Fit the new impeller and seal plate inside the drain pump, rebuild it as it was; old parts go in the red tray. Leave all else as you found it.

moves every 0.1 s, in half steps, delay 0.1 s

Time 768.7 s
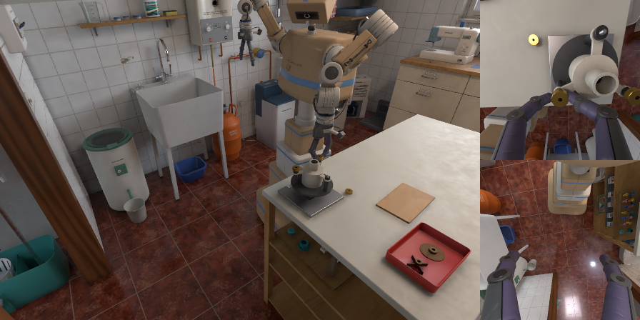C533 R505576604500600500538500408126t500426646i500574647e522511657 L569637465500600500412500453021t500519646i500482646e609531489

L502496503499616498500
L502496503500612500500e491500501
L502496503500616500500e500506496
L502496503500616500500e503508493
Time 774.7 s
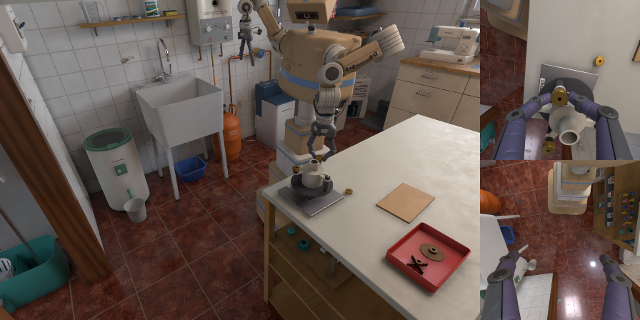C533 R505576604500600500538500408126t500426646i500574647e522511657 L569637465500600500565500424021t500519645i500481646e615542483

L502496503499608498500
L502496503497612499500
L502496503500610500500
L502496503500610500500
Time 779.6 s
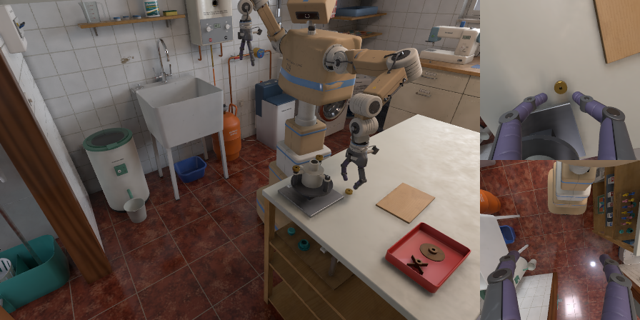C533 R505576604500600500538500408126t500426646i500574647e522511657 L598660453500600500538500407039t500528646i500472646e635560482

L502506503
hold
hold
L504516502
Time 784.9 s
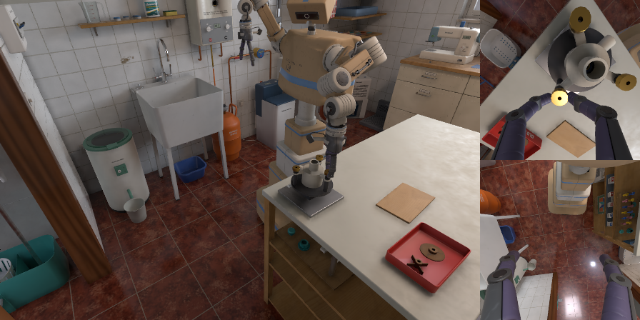C533 R505576604500600500538500408126t500426646i500574647e522511657 L570634438500600500514500599020t500518646i500481646e602549481

L503504505
L503502505
L502500503500504500500
L502498503500522500500
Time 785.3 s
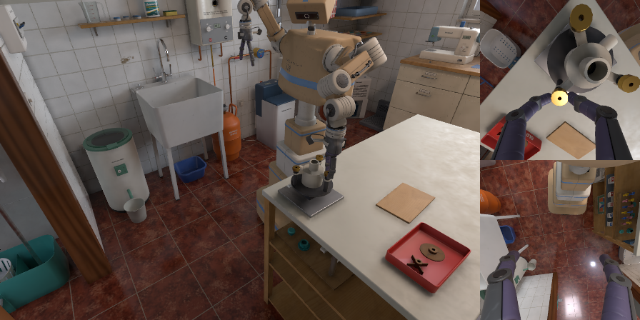C533 R505576604500600500538500408126t500426646i500574647e522511657 L570636438500600500514500599020t500518646i500481646e602550481

L502498503500546500500
L502498503500576500500
L504498502500600500500
L504498502500610500500
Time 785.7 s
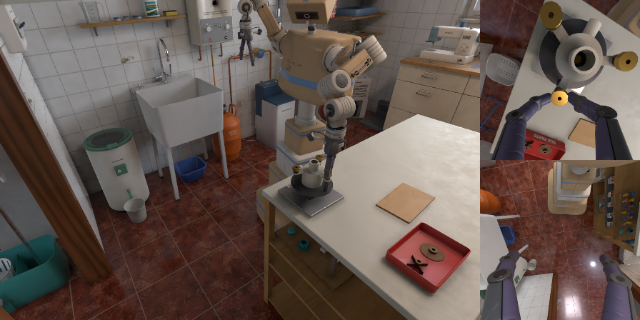C533 R505576604500600500538500408126t500426646i500574647e522511657 L570636438500600500553500585020t500518646i500481646e602549481

L502498503500612500500
L501498502498614501500
L501498502498612501500
L501498502500610500500
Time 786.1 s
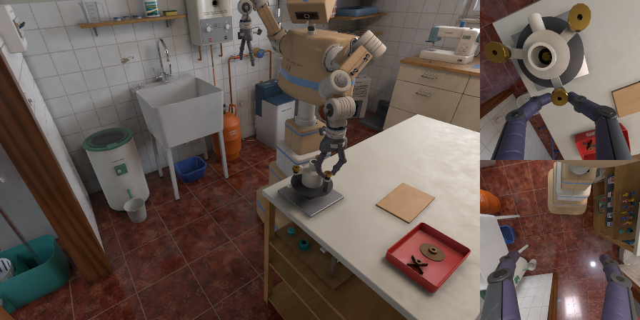C533 R505576604500600500538500408126t500426646i500574647e522511657 L570636437499600500599501517020t500518645i500481646e601545483

L501498502499610498500
L501498502499610498500
L500498504498612501500
L500498504498610501500
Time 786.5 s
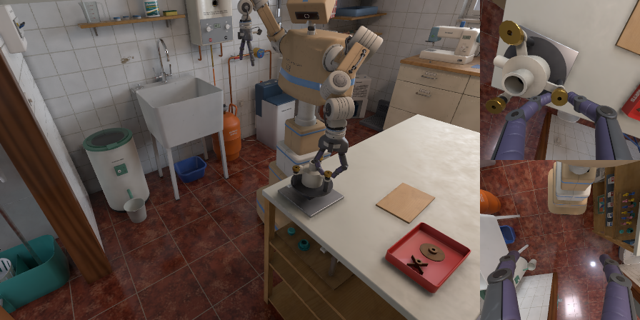C533 R505576604500600500538500408126t500426646i500574647e522511657 L570636437500600500580500440020t500518645i500481646e598542484

L500498504500612500500
L500498504500614500500
L500498504500612500500
L500498504498610501500
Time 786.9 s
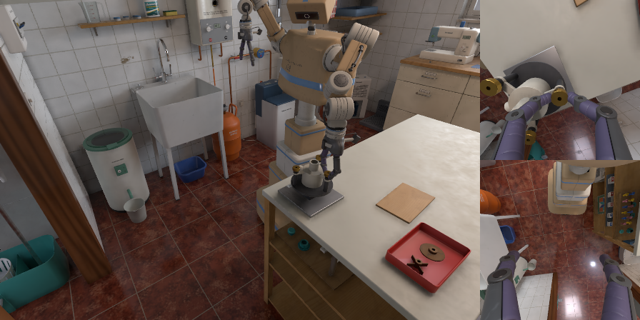C533 R505576604500600500538500408126t500426646i500574647e522511657 L569636437500600500510500400020t500518645i500481646e596539486

L500498504498610501500
L500498504500612500500
L500498504500614500500
L503498505498610501500
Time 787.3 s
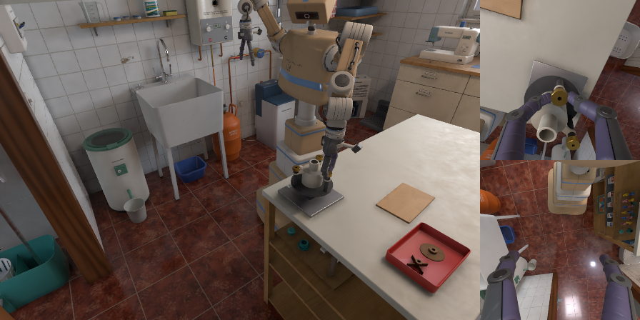C533 R505576604500600500538500408126t500426646i500574647e522511657 L569636438500600500441500419020t500518645i500481646e592537488

L503498505498612501500e494502499
L503498505500612500500
L503498505500610500500e498506497
L502500503498610501500e501506497
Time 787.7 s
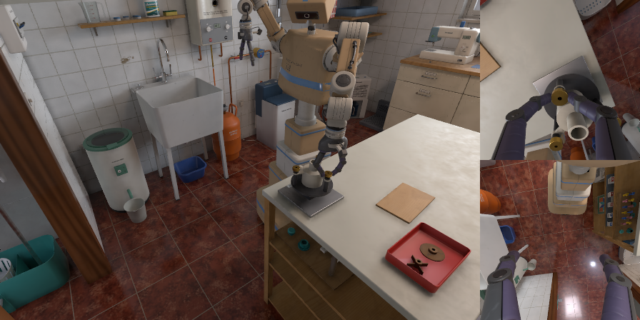C533 R505576604500600500538500408126t500426646i500574647e522511657 L569636438500600500400500497020t500518646i500481646e590536489

L502500503498610501500e502506496
L503498505500592500500
L502498503500564500500e500508496
L502498503500534500500
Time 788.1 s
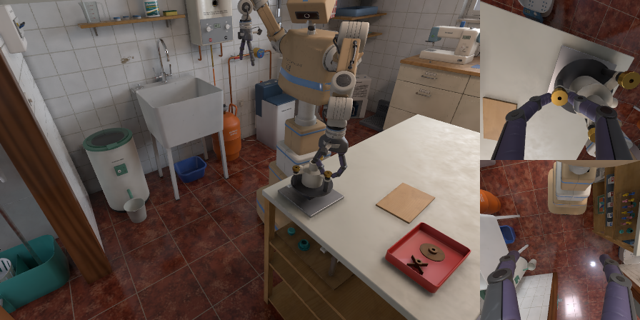C533 R505576604500600500538500408126t500426646i500574647e522511657 L570636438500600500419500559020t500518646i500481646e590536489

hold
L502498503500500500500
L502498503500500500500
hold
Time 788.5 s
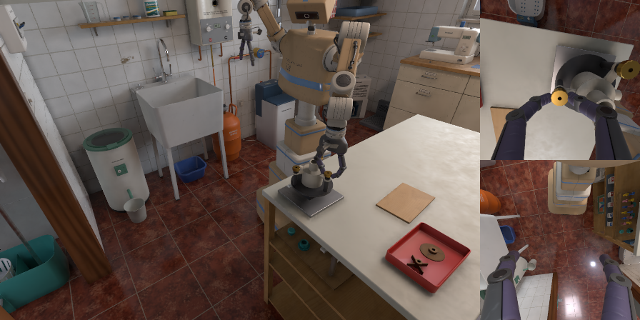C533 R505576604500600500538500408126t500426646i500574647e522511657 L570636438500600500430500571020t500518646i500481646e591536489

Lt500491497i500513496
Lt500497499i500505499
L502500503500496500500t500501500i500499500
L502500503500476500500t500503500i500497500
L501498502500450500500t500504500i500496500
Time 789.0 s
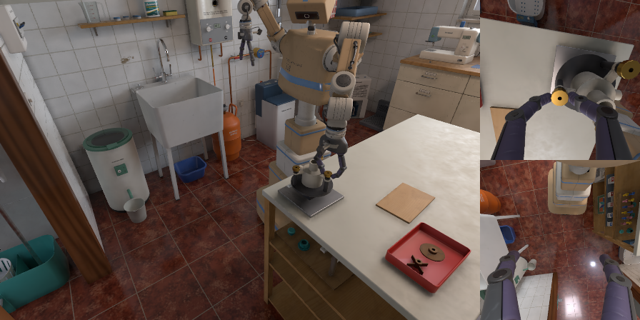C533 R505576604500600500538500408126t500426646i500574647e522511657 L570636438500600500429500571022t500519646i500480646e591536489

L500496500498418501500
L499494503498396501500
L500494504500386500500
L502496503500384500500t500501500
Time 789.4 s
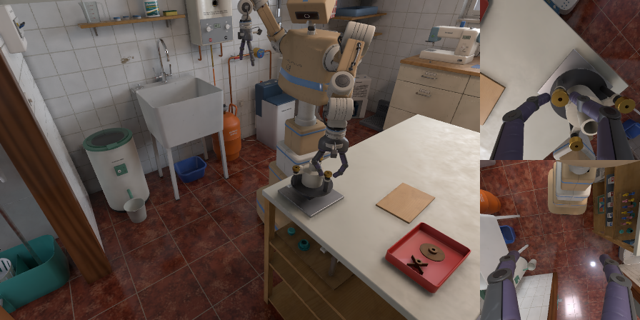C533 R505576604500600500538500408126t500426646i500574647e522511657 L570636438499600500401499513030t500523646i500477646e594537488

L501496502500384500500t500502500i500499500
L499496503500382500500
L500496504500384500500
L502496503500386500500
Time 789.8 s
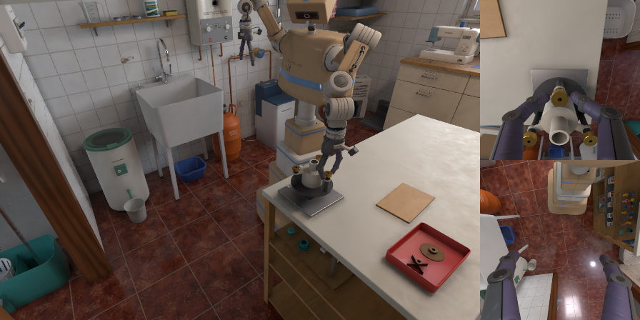C533 R505576604500600500538500408126t500426646i500574647e522511657 L569636438499600500425499433032t500525646i500476646e597539486

L502496503500384500500
L502496503502384499500
L502496503500384500500
L502496503500384500500
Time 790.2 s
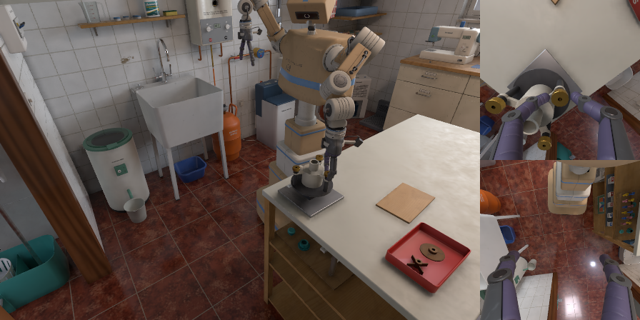C533 R505576604500600500538500408126t500426646i500574647e522511657 L570636438500600500501500400033t500525646i500476646e599543484

L502496503500384500500
L500496504500386500500
L500496504500384500500
L502496503501386502500
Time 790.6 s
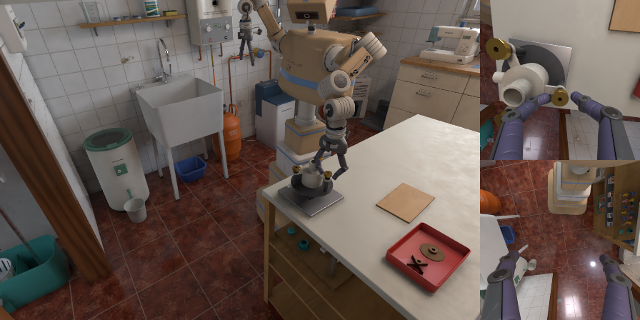C533 R505576604500600500538500408126t500426646i500574647e522511657 L570636438500600500569500428033t500525646i500476646e601546482

L502498503501384502500
L502496503500384500500
L503496505500384500500
L503496505500388500500e493502500
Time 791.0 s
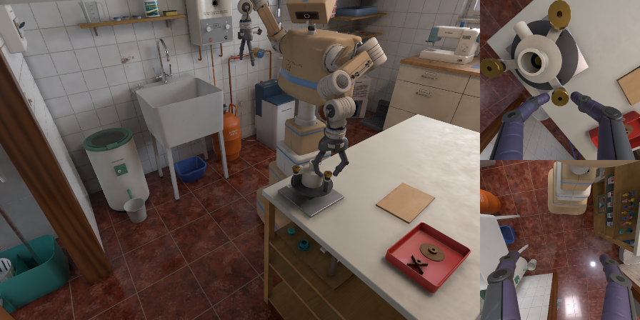C533 R505576604500600500538500408126t500426646i500574647e522511657 L570636437500600500599500515033t500525646i500476646e602550481

L500496504500408500500
L500494504500434500500
L502496503500464500500
hold
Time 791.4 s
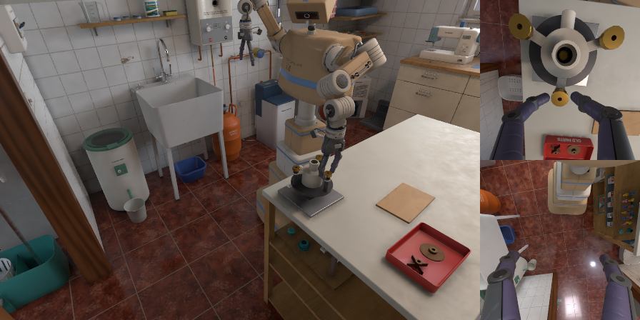C533 R505576604500600500538500408126t500426646i500574647e522511657 L570636438500600500572500569033t500525646i500476646e602551481

hold
hold
Lt500496500i500504500
hold
Lt500496500i500504500
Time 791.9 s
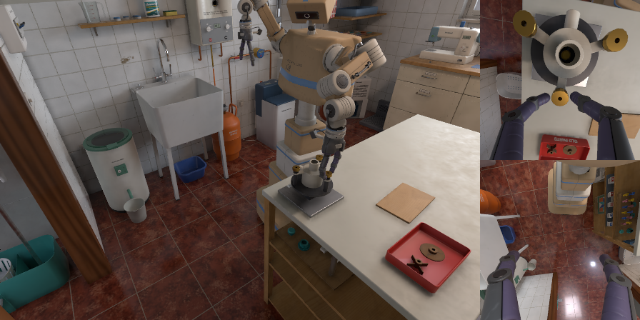C533 R505576604500600500538500408126t500426646i500574647e522511657 L570636438500600500571500570029t500523646i500477646e602551481

L500496504500504500500t500496500i500504500
L502496506500524500500t500496500i500504500
L503498505500548500500t500501500i500504500
L502498503500578500500t500497499i500505499
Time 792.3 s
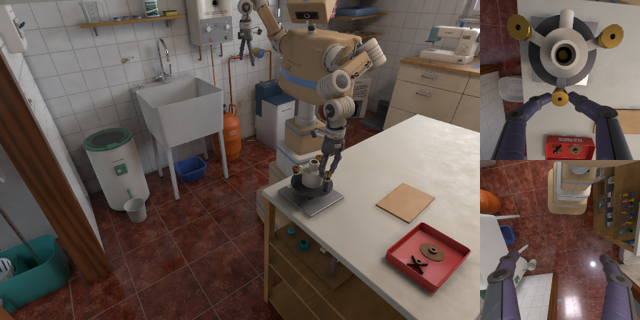C533 R505576604500600500538500408126t500426646i500574647e522511657 L570636438500600500579500561023t500520646i500480647e602550481

L502496503500602500500t500492497i500512496
L503496505500612500500t500486495i500518492
L502496503498614501500i500519492
L500496504500618500500t500487495i500520492
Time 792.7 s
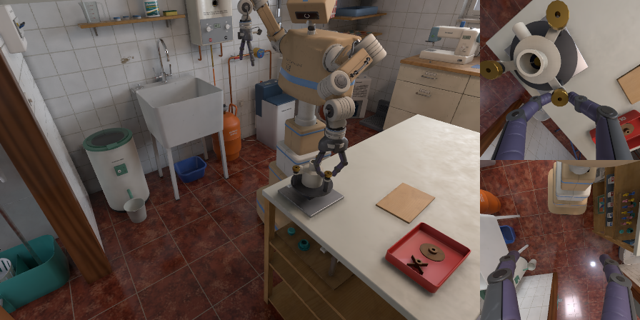C533 R505576604500600500538500408126t500426646i500574647e522511657 L570636438500600500600500491021t500519646i500481646e601548482

L502494506500614500500
L502496503500614500500
L502496503498614501500
L503494505498614501500
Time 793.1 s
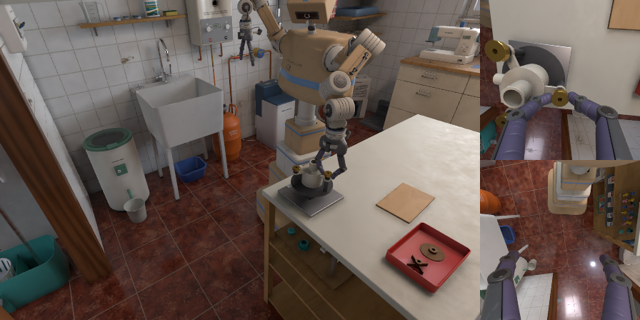C533 R505576604500600500538500408126t500426646i500574647e522511657 L570636438500600500559500420021t500519645i500481646e600544483

L503494505500616500500
L502496503500616500500
L502496503498614501500
L502496503498614501500
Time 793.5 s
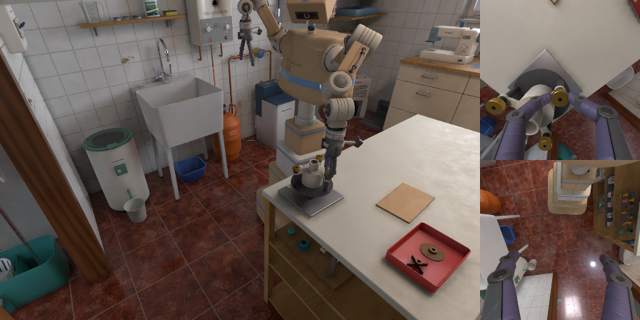C533 R505576604500600500538500408126t500426646i500574647e522511657 L570636438500600500479500402021t500519646i500482646e598540485

L502496503497614499500
L502496503499618498500
L502496503500616500500
L502496503500616500500
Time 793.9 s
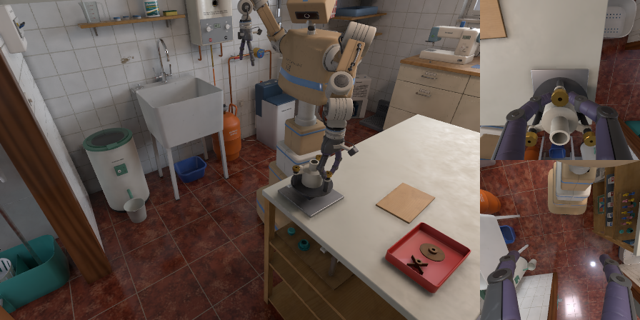C533 R505576604500600500538500408126t500426646i500574647e522511657 L570636438500600500413500451021t500519646i500482646e594538488

L502496503498616501500
L502496503498614501500e488502503
L502496503500616500500
L502496503500614500500e496506498
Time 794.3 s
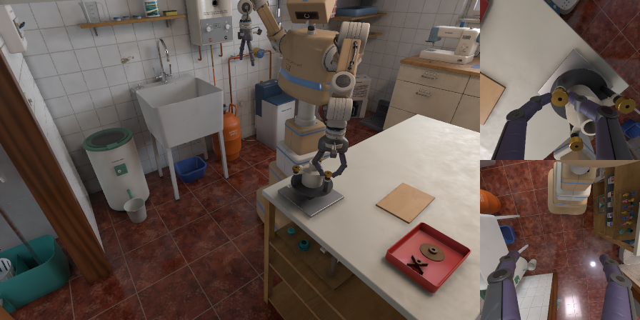C533 R505576604500600500538500408126t500426646i500574647e522511657 L570636438500600500406500533021t500519646i500482646e591536489

L502496503500612500500
L502496503500590500500e502506496
L502496503500566500500
L502496503500536500500
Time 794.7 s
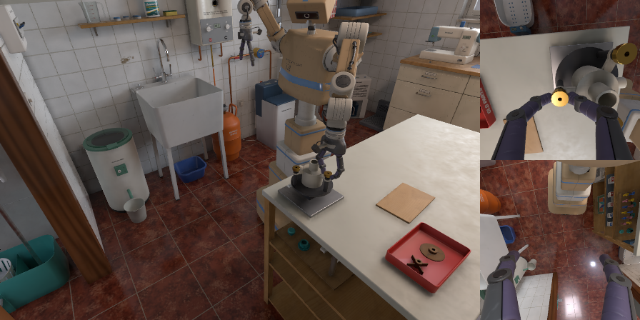C533 R505576604500600500538500408126t500426646i500574647e522511657 L570636438500600500448500585021t500519646i500482646e590536489

hold
hold
Lt500490497i500515495
L502496503498496501500t500497499i500505499
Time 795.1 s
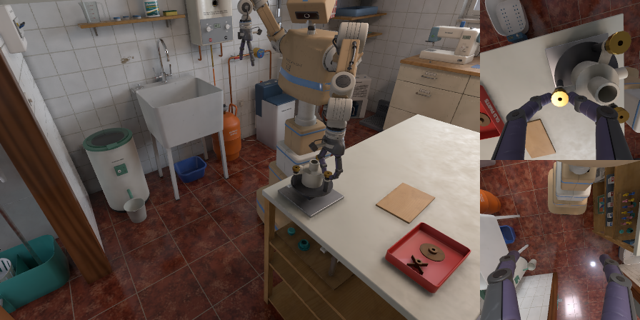C533 R505576604500600500538500408126t500426646i500574647e522511657 L570636438500600500462500593021t500519646i500482646e590537489

L502496503498476501500t500501500i500499500
L502496503500452500500t500503500i500497500
L500496504501422502500t500504500i500496500
L499496503501398502500
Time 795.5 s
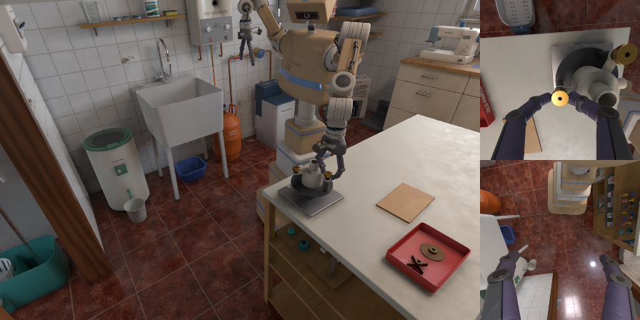C533 R505576604500600500538500408126t500426646i500574647e522511657 L570636438500600500440500580026t500522646i500479647e591536489

L499496503500390500500i500497500
L502496503500386500500
L502496503500384500500t500501500
L502496503500384500500i500499500
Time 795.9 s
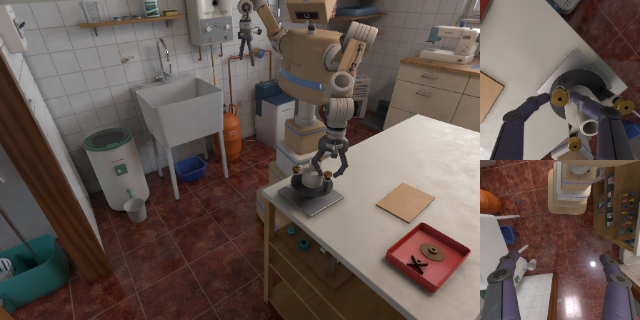C533 R505576604500600500538500408126t500426646i500574647e522511657 L570636438499600500402499522031t500524646i500476647e595538487

L502496503500388500500
L500496504500386500500
L500496504502386499500
L502496503502384499500
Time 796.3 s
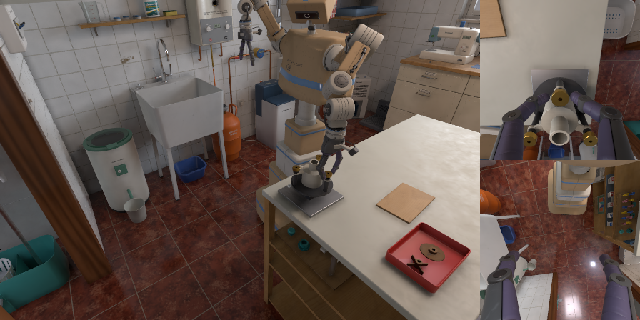C533 R505576604500600500538500408126t500426646i500574647e522511657 L570636438499600500426499433033t500525646i500476647e598540485

L502496503500384500500
L502496503500388500500
L500496504500386500500
L502496503500386500500
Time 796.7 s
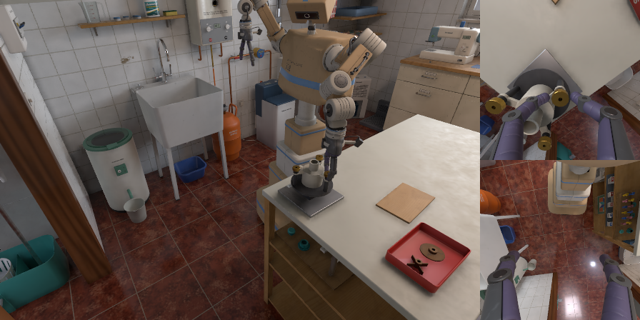C533 R505576604500600500538500408126t500426646i500574647e522511657 L570636438499600500491500400033t500525646i500476647e601544483

L502496503500384500500
L502496503500386500500
L500496504500388500500
L500498504501388502500
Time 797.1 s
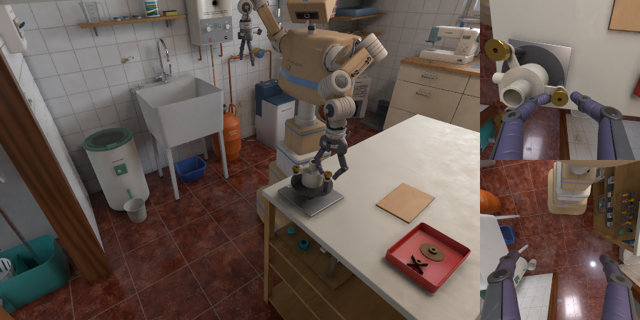C533 R505576604500600500538500408126t500426646i500574647e522511657 L570636438500600499569500427033t500525646i500476647e602547482

L502496503501386502500
L502496503502386499500
L502496503502384499500e487504501
L500498504500384500500
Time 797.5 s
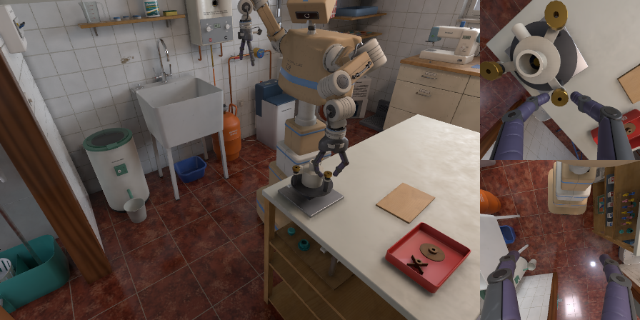C533 R505576604500600500538500408126t500426646i500574647e522511657 L570636438500600500599500513033t500525646i500476647e602551481

L502496506500386500500e496502500
L503496505500390500500e494498502
L502496503500408500500
L500496504500432500500
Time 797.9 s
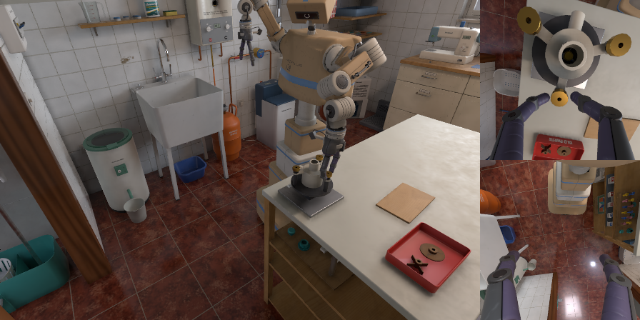C533 R505576604500600500538500408126t500426646i500574647e522511657 L570636438500600500559500581033t500525646i500476647e602550481

L502496503500462500500
hold
hold
hold
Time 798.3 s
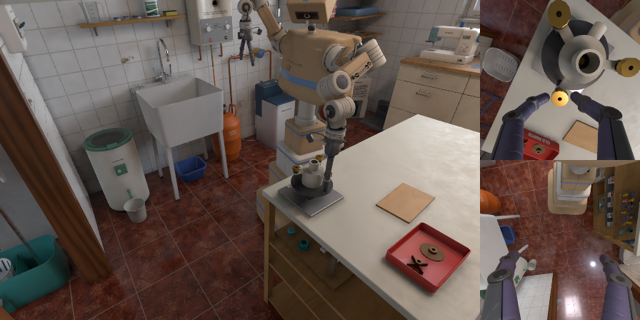C533 R505576604500600500538500408126t500426646i500574647e522511657 L570636438500600500538500592033t500525646i500476647e602551481

Lt500495500i500505500
hold
Li500505500
L500496504498504501500t500495500i500505500
L500496504498524501500t500498500i500504499
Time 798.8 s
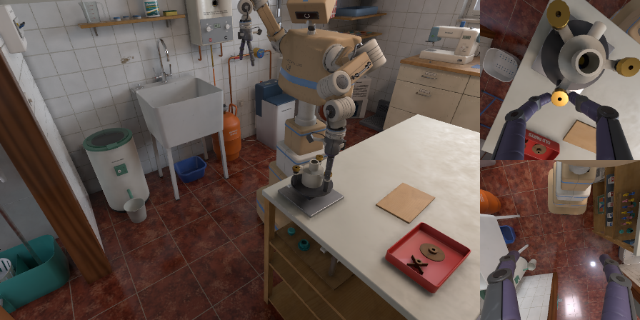C533 R505576604500600500538500408126t500426646i500574647e522511657 L570636438500600500539500592025t500521646i500479647e602551481

L502496503500548500500t500493498i500511496
L502496503500578500500t500489495i500518493
L500496504500602500500t500487495i500519492
L502496503498610501500t500486495i500520492
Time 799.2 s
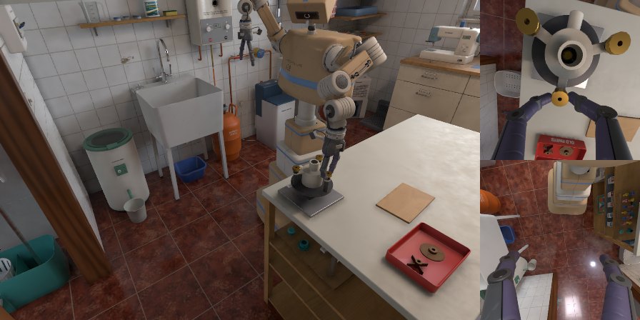C533 R505576604500600500538500408126t500426646i500574647e522511657 L570636438500600500574500567021t500519646i500481646e602550481

L502496503498616501500t500487495
L502496503500618500500
L500496504499614498500
L500496504497614499500
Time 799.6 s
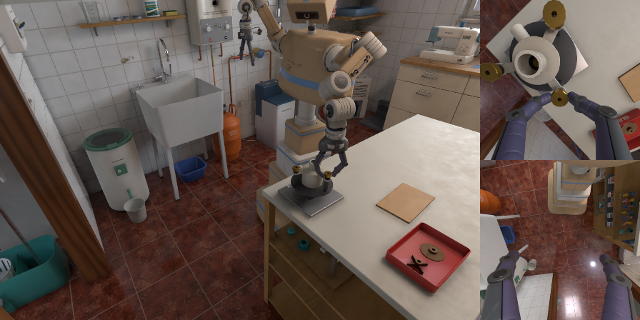C533 R505576604500600500538500408126t500426646i500574647e522511657 L570636438500600500599500489021t500519646i500481646e601546482

L503496505498614501500
L503496505500616500500
L502496503500616500500
L502496503500612500500
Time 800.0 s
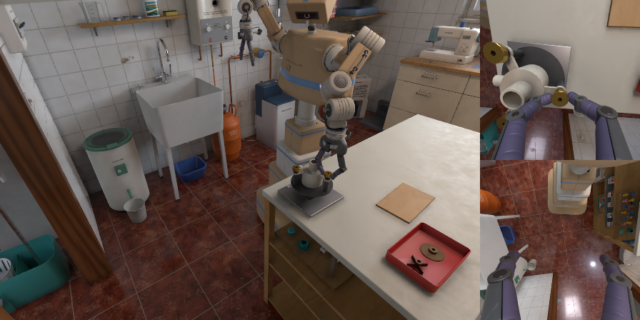C533 R505576604500600500538500408126t500426646i500574647e522511657 L570636438499600500557500418021t500519646i500482646e600542484

L503496505499612498500
L503496505497614499500
L502496503498614501500
L502496503500616500500
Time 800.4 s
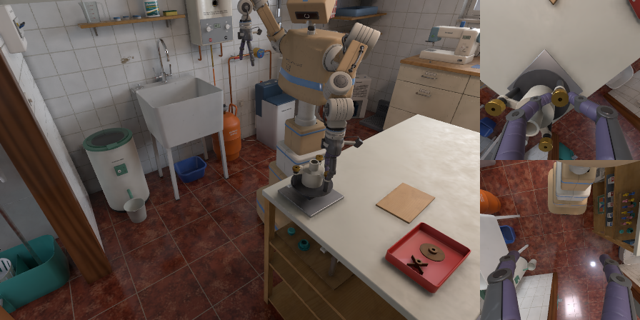C533 R505576604500600500538500408126t500426646i500574647e522511657 L570636438500600500477500403021t500519646i500482646e596539486

L502496503500614500500
L502496503498614501500
L502496503498616501500
L502496503500612500500
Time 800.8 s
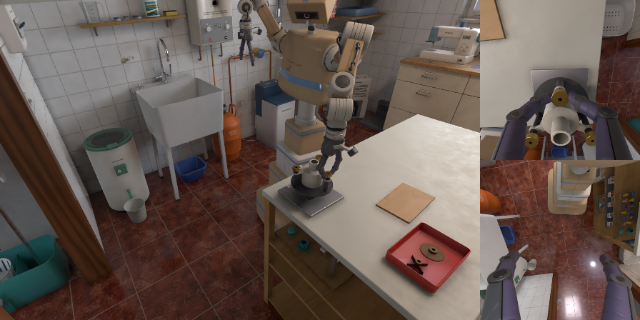C533 R505576604500600500538500408126t500426646i500574647e522511657 L570636438499600500412499453021t500519646i500482646e593537488

L502496503499612498500e489504502
L502496503498612501500
L502496503498614501500e499504498
L502496503500616500500e499506498
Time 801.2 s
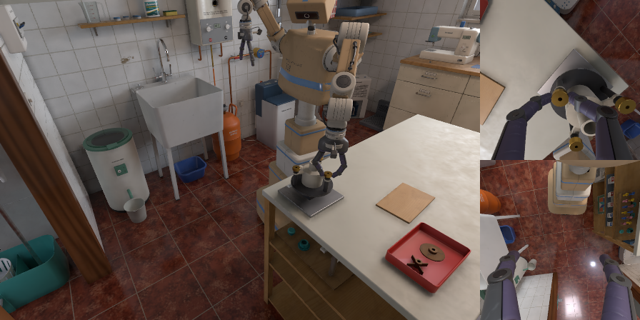C533 R505576604500600500538500408126t500426646i500574647e522511657 L570636438500600500403500524021t500519646i500482646e590536489

L502496503500612500500e501506497
L502496503500592500500
L502496503500566500500
L502496503500536500500
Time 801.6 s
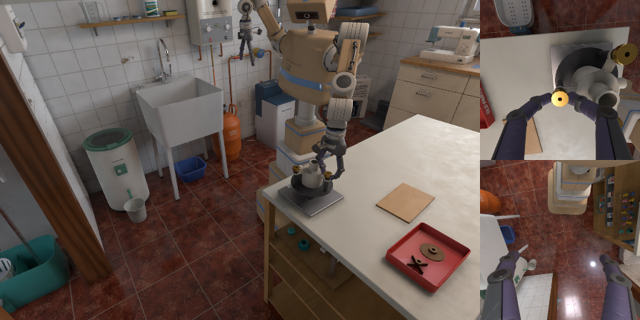C533 R505576604500600500538500408126t500426646i500574647e522511657 L570636438500600500452500588021t500519646i500482646e590537489

hold
L502496503498502501500
hold
hold
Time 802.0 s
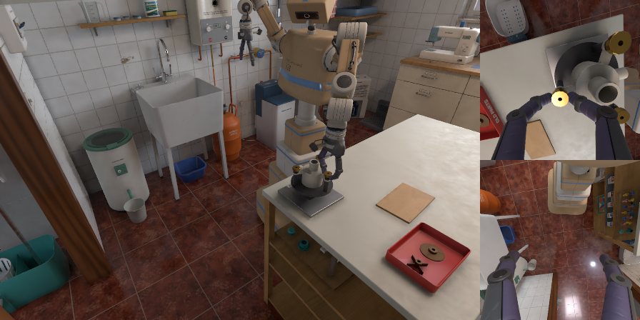C533 R505576604500600500538500408126t500426646i500574647e522511657 L570636438499600500462500593021t500519646i500482646e589537490

Lt500490496i500514495
L502496503500496500500t500497499i500505499
L502496503500476500500t500501500i500499500
L502496503500452500500t500503500i500497500
L500496504500422500500t500504500i500495500
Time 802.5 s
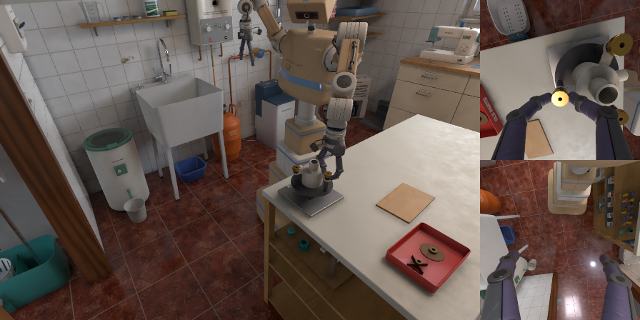C533 R505576604500600500538500408126t500426646i500574647e522511657 L570636438499600500456500590023t500520646i500481647e590536490

L499496503500398500500
L499496503500388500500
L502496503500384500500t500501500
L502496503500388500500t500501500i500499500
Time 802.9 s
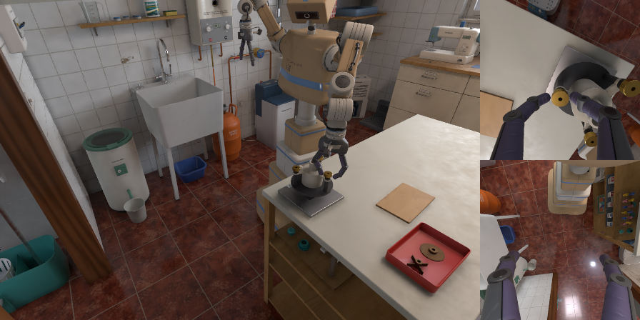C533 R505576604500600500538500408126t500426646i500574647e522511657 L570637438500600500409500541031t500524646i500476647e593537488

L500496504500388500500
L500496504500386500500
L502496503500384500500
L501496502500386500500
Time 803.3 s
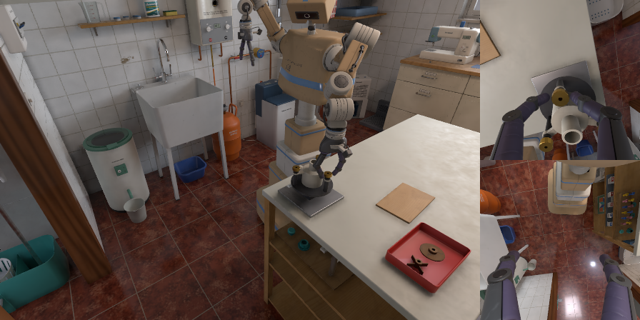C533 R505576604500600500538500408126t500426646i500574647e522511657 L570637438500600500409500459033t500525646i500476647e597539486

L502496503500384500500
L500496504500384500500
L502496503500388500500
L502498503500386500500
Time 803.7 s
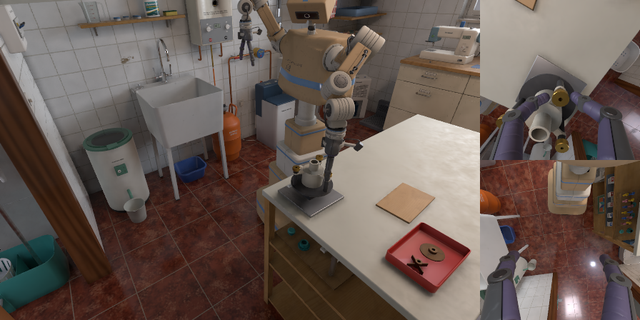C533 R505576604500600500538500408126t500426646i500574647e522511657 L570636438499600500470499405033t500525646i500476647e600542484

L502496503500388500500
L500496504501386502500
L502496503501386502500
L502496503500388500500
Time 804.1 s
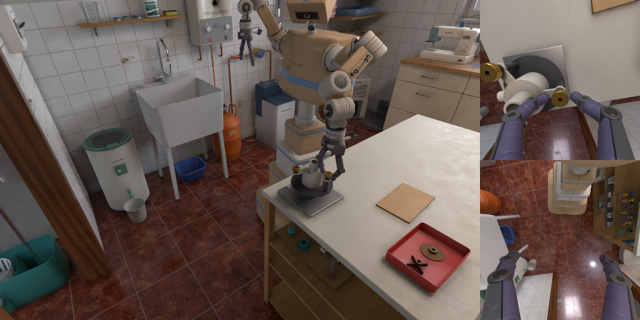C533 R505576604500600500538500408126t500426646i500574647e522511657 L570636438499600499552500415032t500525646i500476647e602546482

L502496503502388499500e493528493
L500496504500388500500
L502498503500384500500e493514497
L502496503501386502500e491500501
